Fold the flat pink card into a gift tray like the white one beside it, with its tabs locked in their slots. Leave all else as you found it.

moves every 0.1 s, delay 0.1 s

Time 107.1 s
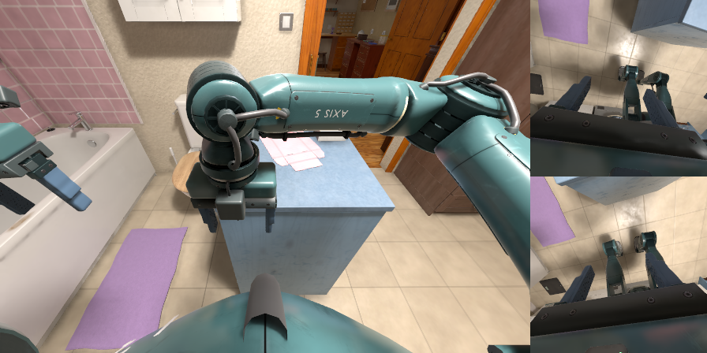C542 R490571296500600502600500500080e563528311 L419559295509599504600491500083e369519235 E500542

R502501506501500500460 L501508500503500494500e494531499
R502501506501500500460 L501508501503500495500e498515494
R503501508502500500460 L501509500503500494500e501499483
R507503521504499501460 L501517499504499488500e506481462
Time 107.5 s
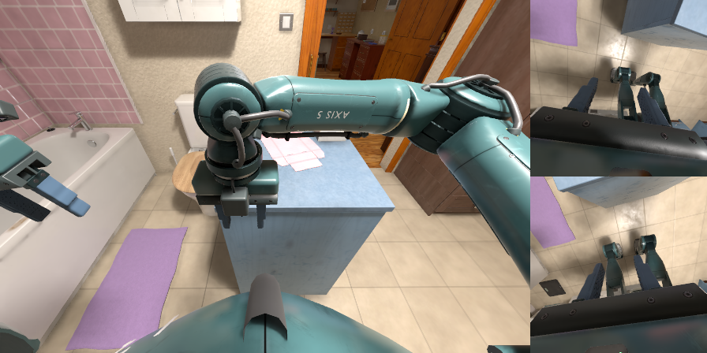C542 R492572299500600504600500500040e565528311 L419563296519598508598481499067e367530231 E500542

R512504535506498501464 L500524499506498482500e511474452
R516504545507498501500 L498522500506498484500e510485463
R517503552508498501500 L499516502504498490500e505496483
R519501557510498501500 L504510510501499495500e497507507
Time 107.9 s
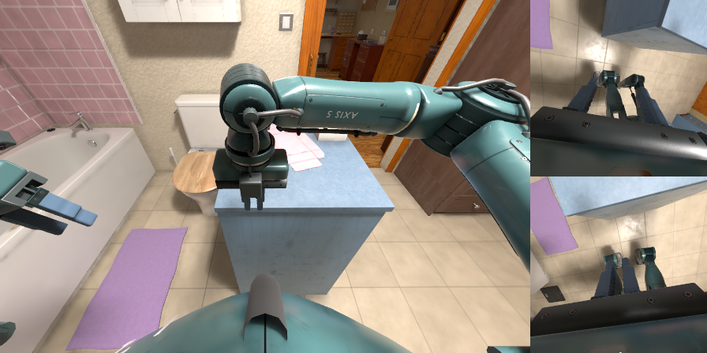C542 R496573312498599511600501503008e571529310 L419571296538591516592461499067e370523218 E500542

R520499559511498501500 L510504520499500499500
R520499558510498501500 L516502531497501501500
R519499557510498501500 L520502540496502502500
R519500557510498501500 L522502547496501501500
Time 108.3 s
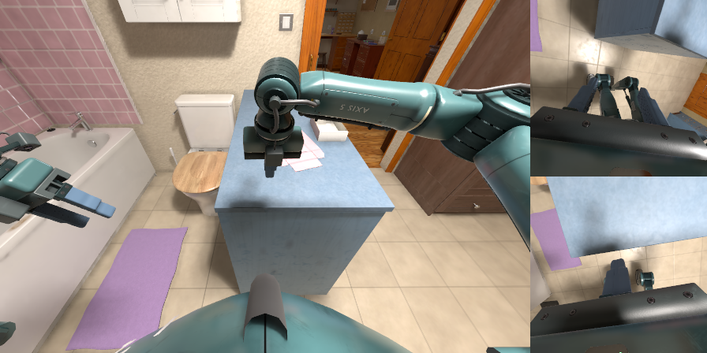C542 R505573337496597525600503506000e580531309 L423574304542590515591458499067e367531229 E500542

R520502557510498501500 L525502551496501501500e517551583
R520504559510498501500 L528505554496502502500e526536577
R521507563511498501500 L530515557496502502500
R522513565512498501500 L530528558495502502500
